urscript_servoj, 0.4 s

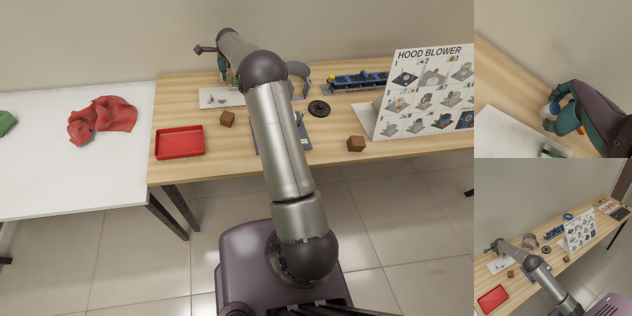R joints -10 61 -4 48 -4 34 11, 806 103 39, 0 -1 -100, 100 0 0, 41, tips 15 18 124, 24 74 126, 6 75 125, -10 40 66, -21 39 60. Torso joints 656. Base. Camera 11 146 646, 51 -7 -86, -13 -99 0
servoj([-0.1664, 1.0613, -0.0683, 0.8436, -0.0614, 0.5985, 0.1881])
rq_move(145)
set_thumb([0.015, 0.018, 0.124])
set_index([0.024, 0.074, 0.126])
set_middle([0.006, 0.075, 0.125])
set_ring([-0.010, 0.040, 0.066])
set_little([-0.021, 0.039, 0.060])
set_torso([0.656])
set_base([0.000, 0.000, 0.0000])

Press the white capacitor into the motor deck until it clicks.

rq_move(194)
set_thumb([0.015, 0.028, 0.124])
set_index([0.024, 0.064, 0.126])
set_middle([0.006, 0.064, 0.126])
set_base([0.000, 0.000, 0.0001])
